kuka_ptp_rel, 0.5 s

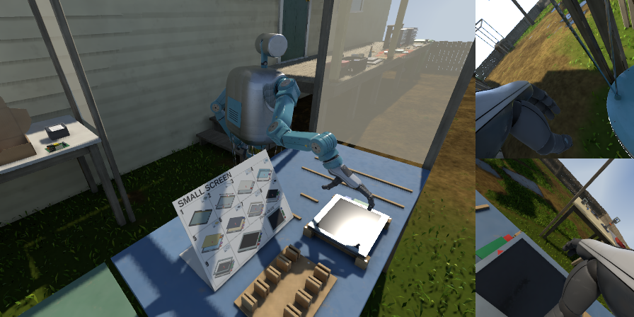R joints -51 35 105 65 61 -71 -17, -113 -807 982, 0 -2 -100, 30 -95 2, 96, tips 15 -36 107, 22 130 107, 4 130 108. L joints -34 31 -32 82 -92 -19 117, 90 256 565, 0 0 -100, -98 21 0, 40, tips 15 -19 125, 21 -75 125, 4 -75 126. Torso joints 329. Base. Camera -743 -1227 1552, 38 78 -50, 89 -46 -4

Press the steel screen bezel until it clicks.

R: PTP_REL {A1 -1.71, A2 -3.20, A3 8.55, A4 10.18, A5 -0.66, A6 -10.75, A7 2.81}
L: PTP_REL {A1 -0.09, A2 0.00, A3 0.10, A4 0.15, A5 0.17, A6 0.03, A7 -0.24}
L: GRIP(40.8)
